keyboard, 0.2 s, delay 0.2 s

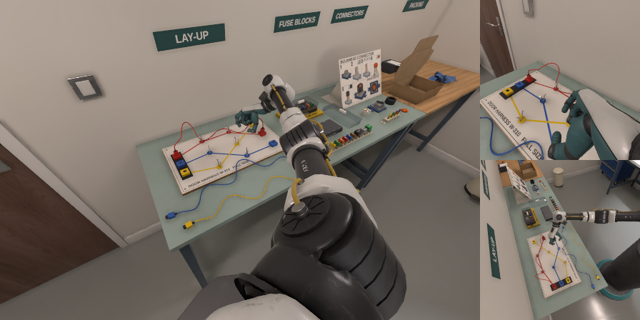R 17 517 687, -31 89 -34, -74 0 67, 24, tips 17 20 107, 16 74 108, 7 43 74, -10 40 66, -22 39 60. Base. Head -52 45. Camera 680, 0 71 70, 100 0 0

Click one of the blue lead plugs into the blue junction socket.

> x1 B 2 12 -0.3
